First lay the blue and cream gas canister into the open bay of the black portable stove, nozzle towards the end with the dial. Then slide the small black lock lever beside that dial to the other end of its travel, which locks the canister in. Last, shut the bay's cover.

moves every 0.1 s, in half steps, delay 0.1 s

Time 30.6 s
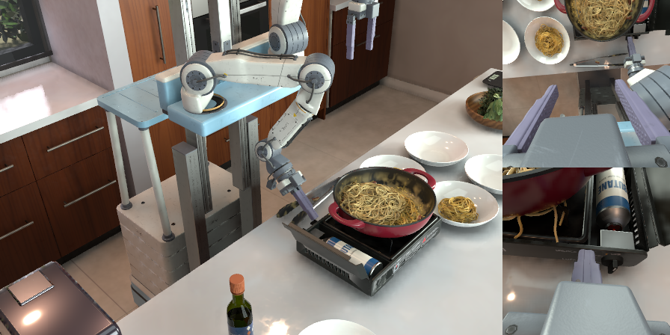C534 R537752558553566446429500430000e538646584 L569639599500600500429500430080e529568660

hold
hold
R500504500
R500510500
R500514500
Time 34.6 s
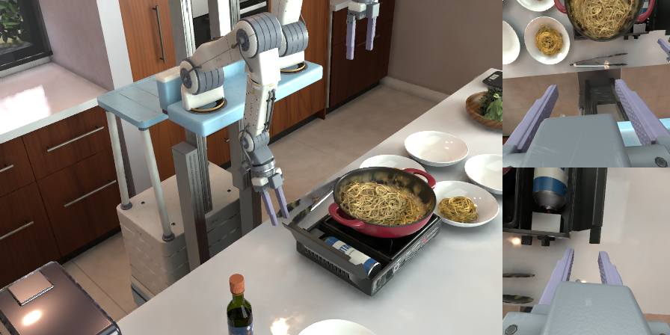C534 R510737536526593473429500430034e499605547 L569639599500600500429500430080e529568660

R527504473
R535492493
R538480512
R542472532
R546474543
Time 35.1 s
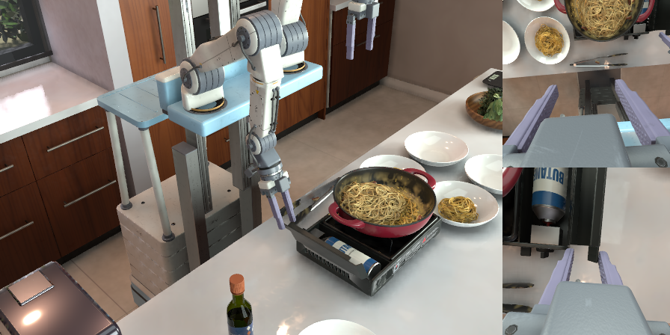C534 R516736533526593473429500430034e499604548 L569639599500600500429500430080e529568660

R549486549
R551500550
R549516549
R545526545
R539534539
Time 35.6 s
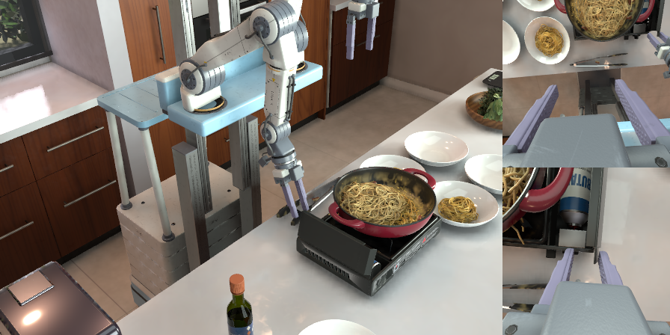C534 R526735543526593473429499430034e508601559 L569639599500600500429500430080e529568660

R531536531
R525536526
R522536520
R518534518
R515532514
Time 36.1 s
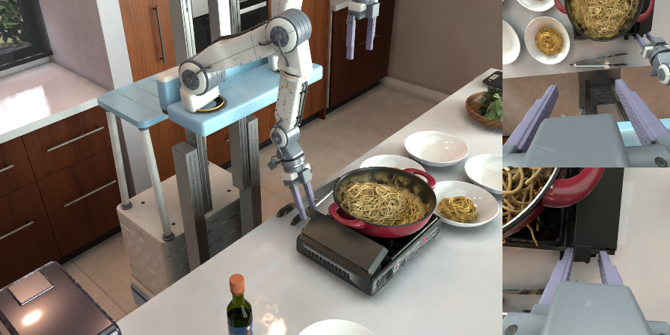C534 R532742549526593473428500430034e518609564 L569639599500600500429500430080e529568660

R510530512
R509528509
R507526508
R505522507
R505518507
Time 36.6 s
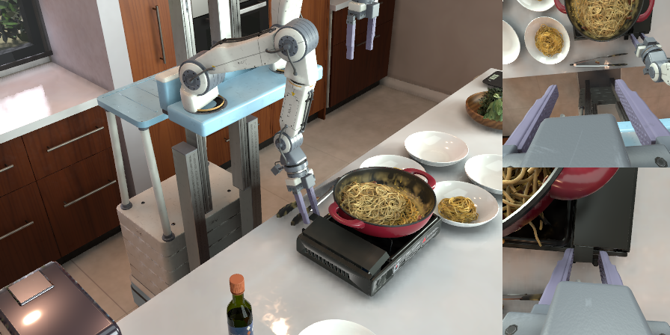C534 R534748551526593473429500430034e523615565 L569639599500600500429500430080e529568660

R508512506
hold
R503504504
hold
hold
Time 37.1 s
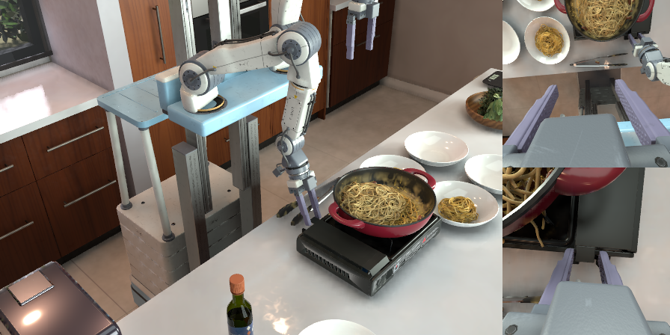C534 R535750552526593473429500430034e524618566 L569639599500600500429500430080e529568660

hold
hold
hold
hold
hold
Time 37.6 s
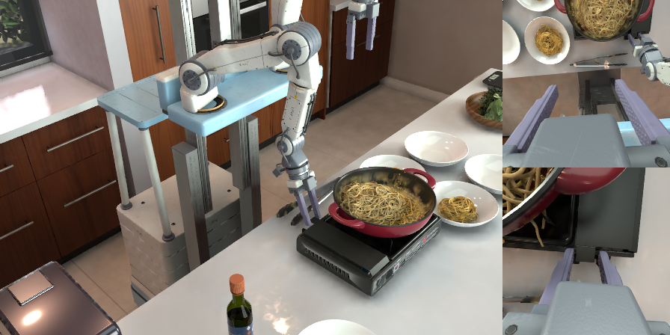C534 R535750552526593473429500430034e525618566 L569639599500600500429500430080e529568660

hold
hold
hold
hold
hold
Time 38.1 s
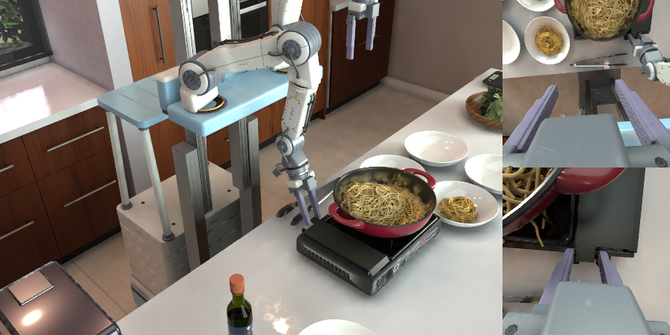C534 R535750552526593473429500430034e524618566 L569639599500600500429500430080e529568660

R494470504
R486442506
R472410506
R462398504500500500540
R461404498500500500540
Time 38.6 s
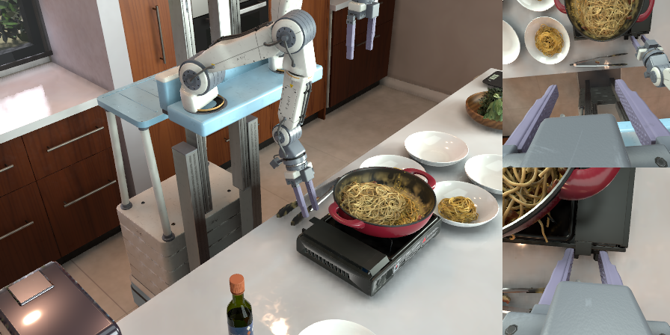C534 R531739553526593473429500430046e518606568 L569639599500600500429500430080e529568660

R464418496500500500534
R477448497
R487474498
hold
hold
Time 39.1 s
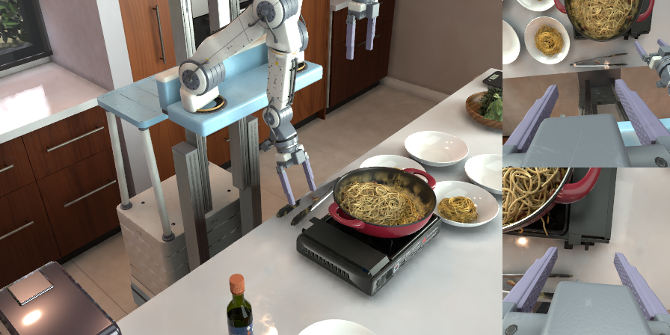C534 R527728553526593473429500430080e510595570 L569639599500600500429500430080e529568660

hold
hold
hold
hold
hold
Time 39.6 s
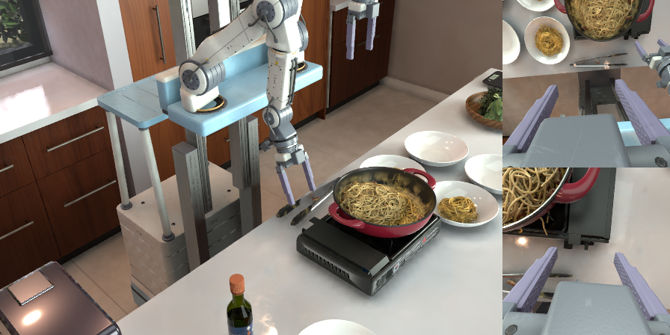C534 R527728553526593473429500430080e510595570 L569639599500600500429500430080e529568660

hold
hold
hold
hold
hold
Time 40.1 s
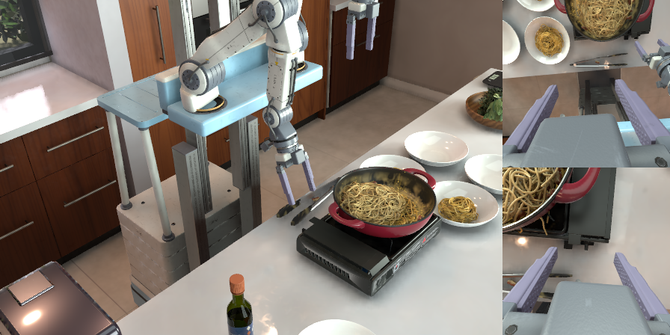C534 R527728553526593473429500430080e510595570 L569639599500600500429500430080e529568660

hold
hold
hold
hold
hold
